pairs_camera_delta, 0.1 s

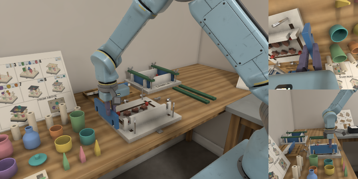R -89 81 693, 1 92 39, -81 23 -54, 11. Camera 1251, -1 -92 -39

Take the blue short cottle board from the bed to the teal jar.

position x=-1 y=+32 z=+14 rotation rx=-0.1 ry=-0.2 rz=+0.5 grip=-11
